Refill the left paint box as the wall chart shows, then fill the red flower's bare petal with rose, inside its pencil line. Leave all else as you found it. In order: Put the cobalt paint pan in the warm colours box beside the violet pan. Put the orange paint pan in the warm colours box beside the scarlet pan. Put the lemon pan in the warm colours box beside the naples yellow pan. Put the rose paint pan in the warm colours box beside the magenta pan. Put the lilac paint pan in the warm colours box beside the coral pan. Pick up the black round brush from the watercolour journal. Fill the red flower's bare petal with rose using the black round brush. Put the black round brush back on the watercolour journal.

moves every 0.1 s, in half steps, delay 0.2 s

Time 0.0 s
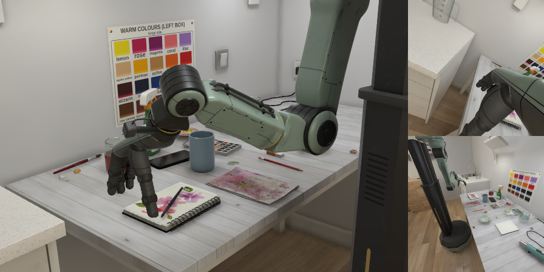C518 R464599457493600494435500576115t519487648i527625649m505626650r484626645e556574487

hold
Rm500498500
Ri497500500m500477498r500488501
Ri495500500m501448482r500451492
Ri493500499m502436455r502430465
Rm502455450r503442438
Rm502481465r503474446
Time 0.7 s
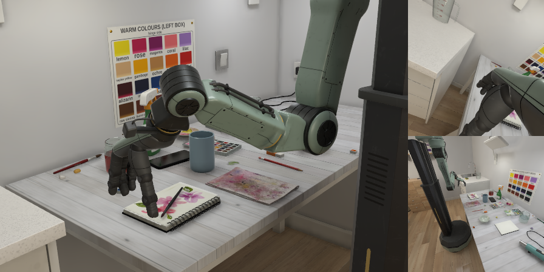C518 R464599457493600494435500576098t519487648i523624649m506584639r483590643e556574487

Rm501496487r501495471
Rm500498492
Ri500501500m500500494
R500502509498500505500t500503501i500497500m500500496r500500499
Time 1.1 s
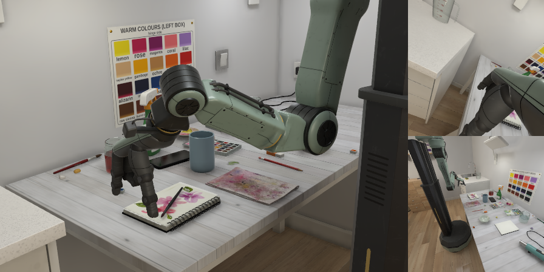C518 R464599457493600494435500576081t520487647i520621650m508553595r486548581e556574487

R498504522496498514500t500507501i500493500
R496508539492496523500t500510501i500491500
R493510552488494532500t500511500i500491500
R492514559487492535500t500510500i500490500
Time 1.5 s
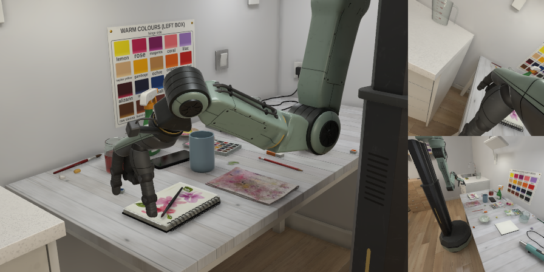C518 R464600460486599492434497575072t520492649i520615650m508553590r487548580e562576493

R494514563487490535500t500510500i500490498
R494514563487490535500t500510500i500489492
R493514561488490532500t500510495i501490486
R492514559489488529500t501511488i502491484
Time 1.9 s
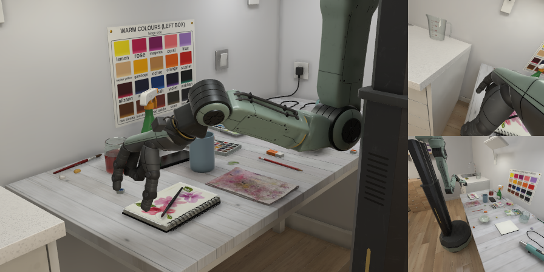C518 R461602473464591481431488571052t520505649i520601649m508553590r487548580e581577505

R493514557491488528500t501510484i502492489
R493512550492490523500t501507486i501491495
R494510542494492515500t501507491i501491499
R493510541495492512500t501508496i501494500
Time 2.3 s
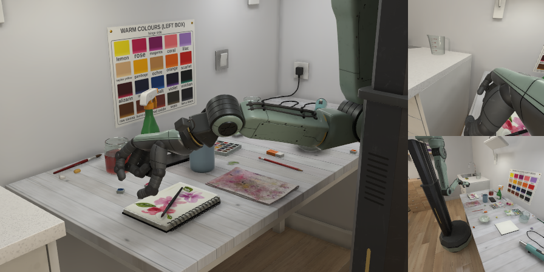C518 R458605485449581470428479566031t521520635i522588631m508553590r487548580e595575506

R493510541495492512500t501510499i501497500
R493510541495492512500t500502500i501495498m500500499r500500499
R493510541496492509500t500495500i500499500m500499500r501500500
R494508542497492506500t500496499m500500501r500500501
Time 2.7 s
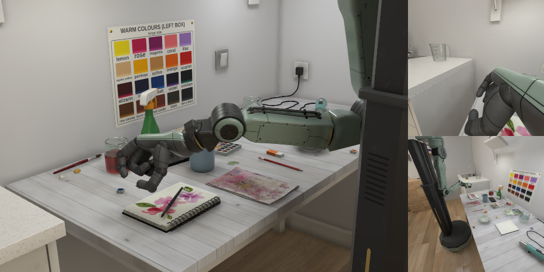C518 R457607493445575463425475562018t522530629i523581631m508553590r487548580e599574502

R493506541498492505500t500502500m500500501r500500501
R493508541499492503500t500505500
R493508541501492502500t500505500
R493508541501492502500t501505498i501495498m500500498r500500499
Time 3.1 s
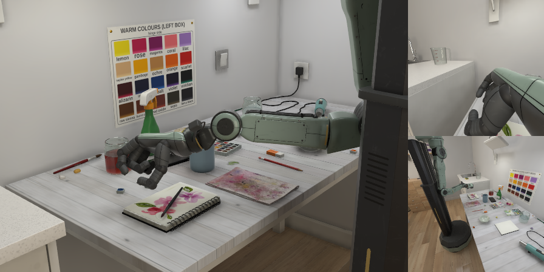C518 R455608503444571457422473557018t522529629i523580631m508552590r487548580e596575498

R491508546500490500500t500500499i500500499m500500499
R489512566503486494500t500501500
R483514585509482488500i499503501m500500501
R482520595516482480500
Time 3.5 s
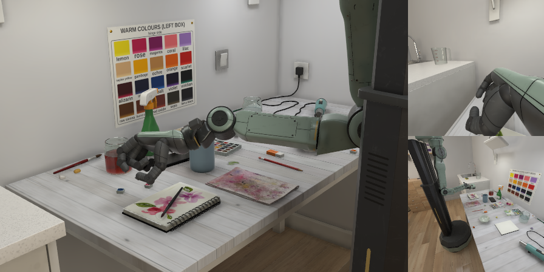C518 R453610512447571453418473551014t522532628i524578630m508552589r487548579e588576496

R482524599524482473500
R482528595528482468500
R481532584532484466500
R481536568533488470500
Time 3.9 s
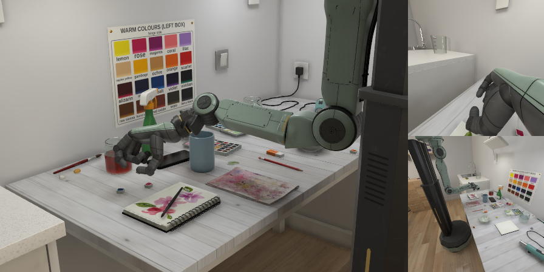C518 R450617535469586459407483533014t522533629i523580631m508552590r487548579e569577506

R480538550531490473500
R482536533525492479500
R486532519519496485500
R491522508511498491500
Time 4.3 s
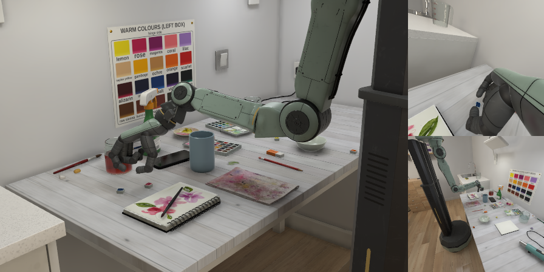C518 R447624547489596475403495523014t522533629i523580631m508552590r487548579e556574514

R497508502
hold
hold
R490508503
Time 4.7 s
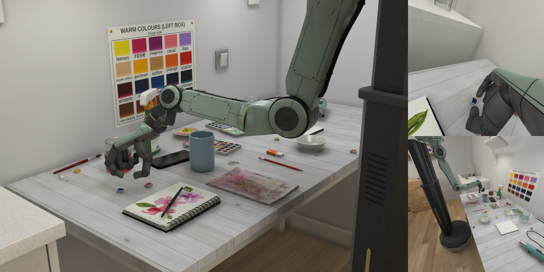C518 R446628550495598481402499521014t522533629i523580631m508552590r487548579e553574515

R480518509
R472526511
R470530512
R476532511501502502500
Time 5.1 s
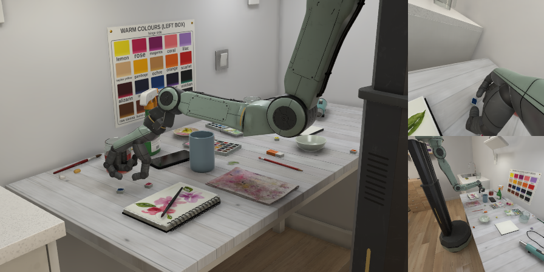C518 R443631551495598481402499522014t522533629i523580631m508552590r487548579e550573517

R483530507
R490526503
R497518502
R500510500
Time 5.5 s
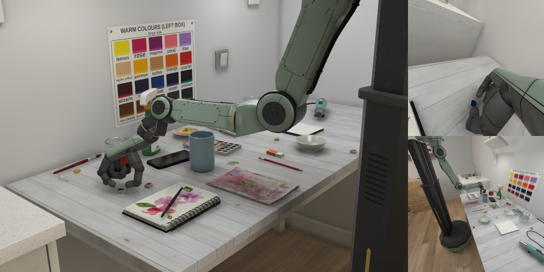C518 R438638553494598481403499522014t522533629i523580631m508552590r487548579e545571519

hold
hold
Rt500502500i500498500
Rt500505500i501495500
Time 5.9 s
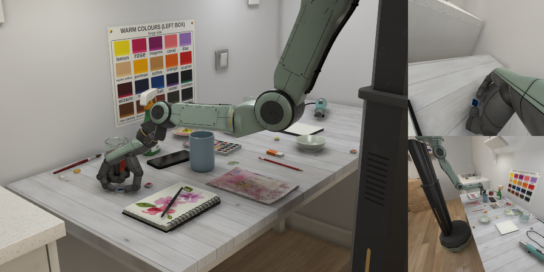C518 R438640553494598482403498522014t522533629i523580631m508552590r487548579e545571519

hold
Ri501495500
Ri500495500
Rt500501500i500495500
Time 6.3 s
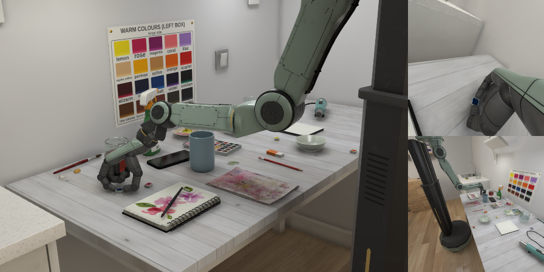C518 R438640553494598482403498522007t522537629i524575631m508552590r487548579e545571519

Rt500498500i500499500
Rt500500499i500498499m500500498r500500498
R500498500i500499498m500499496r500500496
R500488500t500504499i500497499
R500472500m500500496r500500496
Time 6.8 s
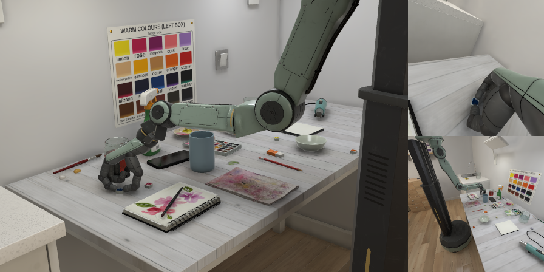C518 R438640553494598482403498522007t522536628i524572631m508552589r487548578e545571519

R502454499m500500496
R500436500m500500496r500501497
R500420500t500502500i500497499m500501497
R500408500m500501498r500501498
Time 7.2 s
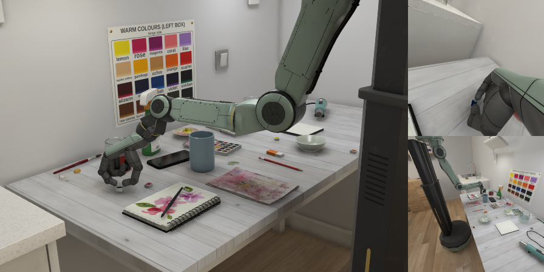C518 R438632553494598482403498523002t522539628i524570630m508552583r487548573e547572518

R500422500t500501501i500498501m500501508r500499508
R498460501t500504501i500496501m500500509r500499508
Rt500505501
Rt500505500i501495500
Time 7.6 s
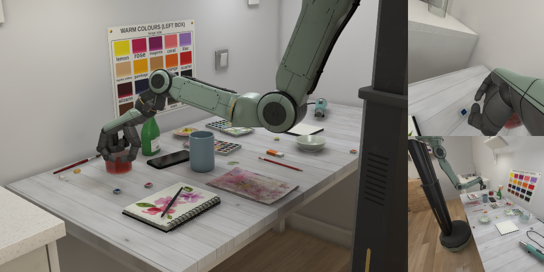C518 R438615553493598482403497523000t522541628i525568630m508552586r487548576e546571519

R501502497500502500500t500498500i500505500
R504508491500510500500t500493500i499510500
R506516483500516500500t500490500i498513500
R505522481500524500500t500492500i499509500
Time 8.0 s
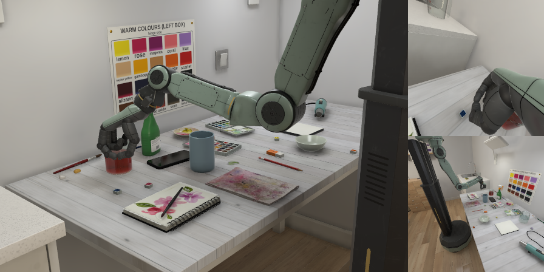C518 R438616552493598482403498526000t522542629i525569631m508553590r487548580e547572518

R506528478500530500500i499505500
R505530481500534500500
R504530482500536500500
R503532485501534502500
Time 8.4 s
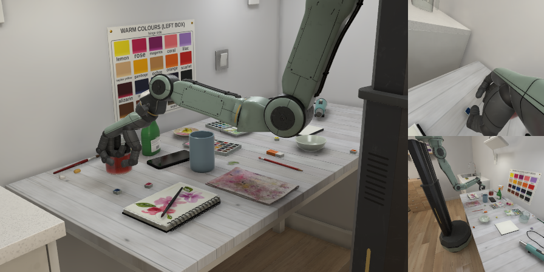C518 R439621548490598483410498543012t522535629i523578631m508553590r487548580e552574512

R501534490503530501500
R499532498502522499500
R499528503499514498500
R499516503500506500500
